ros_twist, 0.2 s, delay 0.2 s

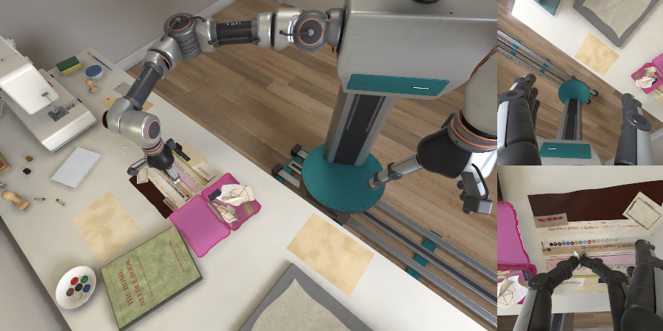R 440 -643 804, 1 2 -100, -54 -84 -2, 0, tips 0 -11 144, 23 87 141, 0 7 145, -23 83 143. L 557 -41 1111, 0 0 -100, 0 -100 0, 126, tips 0 76 145, 23 -74 147, 0 -74 147, -23 -74 147. Camera 829 -259 1555, -52 -16 -84, -19 98 -7

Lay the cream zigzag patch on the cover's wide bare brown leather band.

right_twist: {linear: {x: 0.085, y: -0.105, z: 0.002}, angular: {x: -0.01, y: 0.00, z: 0.00}}
right_gripper: {position: 0.000}
right_thumb: {thumb_x: 0.000, thumb_y: 0.000, thumb_z: 0.000}
right_index: {index_x: 0.000, index_y: 0.001, index_z: -0.005}
right_middle: {middle_x: 0.000, middle_y: 0.000, middle_z: 0.000}
right_ring: {ring_x: 0.000, ring_y: 0.000, ring_z: 0.000}
left_twist: {linear: {x: 0.000, y: 0.000, z: 0.000}, angular: {x: 0.00, y: 0.00, z: 0.00}}
left_gripper: {position: 0.126}
left_thumb: {thumb_x: 0.000, thumb_y: 0.000, thumb_z: 0.000}
left_index: {index_x: 0.000, index_y: 0.000, index_z: 0.000}
left_middle: {middle_x: 0.000, middle_y: 0.000, middle_z: 0.000}
left_ring: {ring_x: 0.000, ring_y: 0.000, ring_z: 0.000}
